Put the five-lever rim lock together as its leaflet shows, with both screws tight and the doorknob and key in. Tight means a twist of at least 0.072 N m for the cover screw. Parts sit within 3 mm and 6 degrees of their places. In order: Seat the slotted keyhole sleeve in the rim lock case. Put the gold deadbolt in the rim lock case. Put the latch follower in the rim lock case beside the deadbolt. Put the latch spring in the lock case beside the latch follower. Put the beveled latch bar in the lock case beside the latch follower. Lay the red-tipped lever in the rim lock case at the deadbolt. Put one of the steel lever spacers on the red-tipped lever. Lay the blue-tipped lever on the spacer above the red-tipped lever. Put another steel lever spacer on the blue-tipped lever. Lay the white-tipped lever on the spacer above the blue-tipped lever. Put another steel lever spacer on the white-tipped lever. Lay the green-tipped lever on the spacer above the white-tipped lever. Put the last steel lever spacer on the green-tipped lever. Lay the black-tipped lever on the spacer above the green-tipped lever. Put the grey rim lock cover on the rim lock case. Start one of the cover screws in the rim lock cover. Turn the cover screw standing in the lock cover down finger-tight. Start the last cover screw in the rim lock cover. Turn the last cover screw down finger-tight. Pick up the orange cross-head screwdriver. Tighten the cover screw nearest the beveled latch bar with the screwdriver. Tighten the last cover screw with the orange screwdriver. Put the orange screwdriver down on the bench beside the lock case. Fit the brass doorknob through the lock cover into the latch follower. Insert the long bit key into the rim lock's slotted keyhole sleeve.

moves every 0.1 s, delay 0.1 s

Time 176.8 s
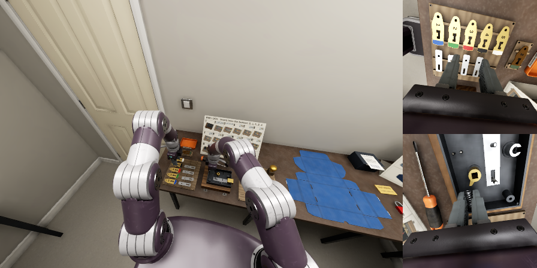C545 R520698364501600499480499402013e533588319 L461680371500600500519500598038e462567329

R524473494
R544479487
R557490483
R562497482
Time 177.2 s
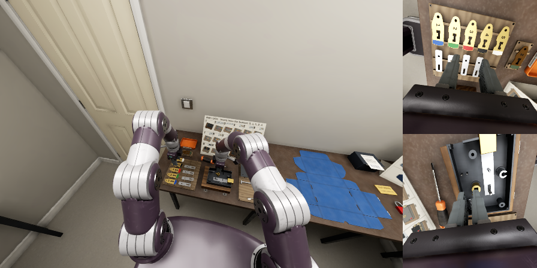C545 R536689360500600500480500402013e543577316 L461680371500600500519499598038e462567329

R563500482
R563501482500500500515
R564501482
R564501482
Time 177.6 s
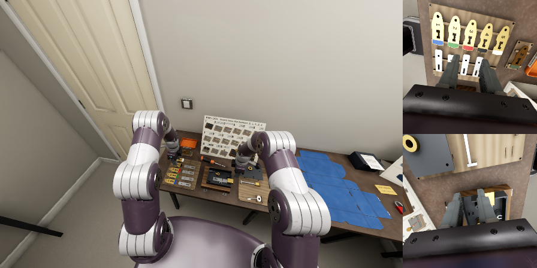C545 R562690353499600500480500402028e559573313 L461680371500600500519499598038e461567329

R563502482
R561504482
R555512484
R545520487
